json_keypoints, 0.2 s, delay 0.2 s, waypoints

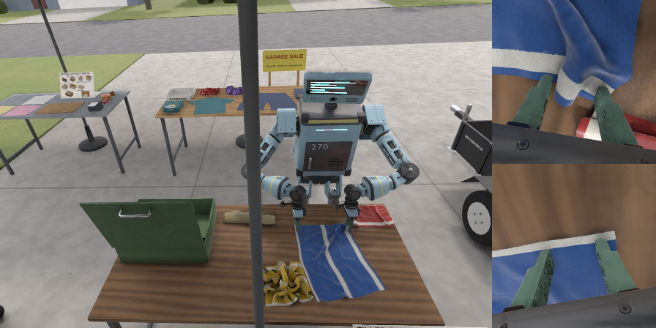R 402 -194 29, 21 2 -98, -98 -1 -21, 46. L 395 93 27, 21 1 -98, -98 1 -21, 46. Base. Camera 1601 -368 1265, -83 -6 -56, -5 100 -5
{"right": {"points": [376.8, -195.9, 146.4, 434.3, -193.8, 36.1, 370.2, -194.4, 22.2]}, "left": {"points": [369.2, 91.5, 143.9, 362.6, 93.0, 19.6, 427.0, 92.2, 33.7]}, "base": [0.0, 0.0, 0.000]}

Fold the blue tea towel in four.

{"right": {"points": [377.0, -196.3, 146.7, 434.5, -194.2, 36.4, 370.4, -194.8, 22.5]}, "left": {"points": [369.3, 91.4, 144.1, 362.7, 92.9, 19.8, 427.0, 92.2, 33.8]}, "base": [-0.3, 0.5, 0.000]}
